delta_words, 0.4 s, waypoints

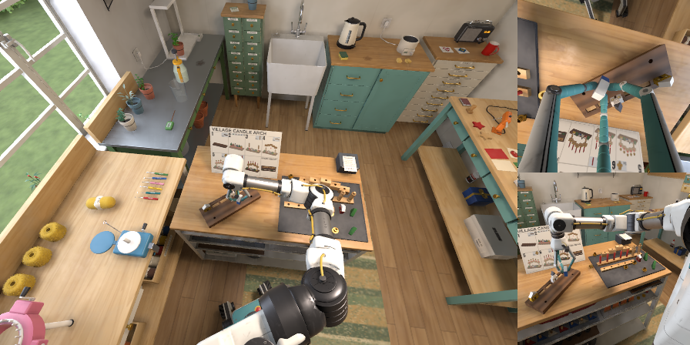R -100 1029 527, 0 100 0, -92 0 40, 17, tips 0 -20 200, 11 6 199, -10 7 199. Base. Camera 1175, 0 83 56, 100 -1 0

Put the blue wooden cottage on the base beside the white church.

R left 78 down 17 away 39 cw 21 close 15t500507498i500496499m501495499 B500500500
